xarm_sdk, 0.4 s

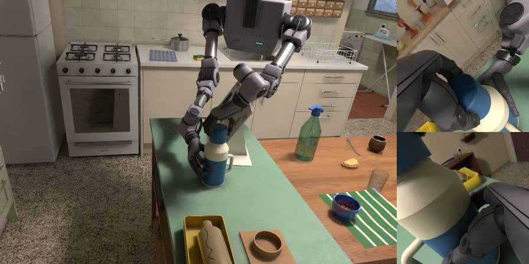R 634 93 900, 3 90 -43, 100 -3 0, 86, tips 15 -4 125, 25 98 126, 5 97 126, -15 95 122, -38 94 107. L 635 101 1049, 0 0 -100, -44 90 0, 57, tips 17 -12 124, 24 -84 125, 5 -84 125, -13 -77 122, -34 -76 109. Base. Camera 1611 451 1582, -81 -36 -46, -44 89 8
right.set_servo_cartesian([634.2, 92.7, 899.9, 179.6, -64.8, 88.7])
right.set_gripper_position(761)
right.move_thumb(14.9, -3.6, 125.3)
right.move_index(25.1, 97.6, 125.9)
right.move_middle(5.0, 97.0, 126.4)
right.move_ring(-15.0, 94.7, 122.5)
right.move_little(-37.9, 93.7, 107.3)
left.set_servo_cartesian([634.9, 101.3, 1049.3, 179.9, 0.0, -153.9])
left.set_gripper_position(509)
left.move_thumb(16.7, -11.6, 124.2)
left.move_index(23.9, -84.3, 125.2)
left.move_middle(5.0, -83.6, 125.2)
left.move_ring(-13.4, -76.7, 121.8)
left.move_little(-34.2, -76.4, 109.3)
base.move(0.0, 0.0, 0.0)

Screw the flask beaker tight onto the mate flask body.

right.set_servo_cartesian([633.4, 93.3, 899.8, 179.9, -64.9, 88.9])
right.set_gripper_position(631)
right.move_thumb(16.3, 31.3, 126.3)
right.move_index(29.1, 78.6, 127.9)
right.move_middle(3.0, 84.9, 126.4)
right.move_ring(-19.0, 89.6, 123.4)
right.move_little(-38.0, 93.8, 107.7)
left.set_servo_cartesian([634.6, 100.9, 1049.3, 180.2, -0.1, -170.2])
left.set_gripper_position(375)
left.move_thumb(18.4, -50.9, 113.2)
left.move_index(21.9, -59.0, 121.1)
left.move_middle(5.0, -69.7, 122.2)
left.move_ring(-13.6, -76.5, 121.8)
left.move_little(-33.8, -76.3, 109.3)
base.move(-0.1, 0.1, 0.0)
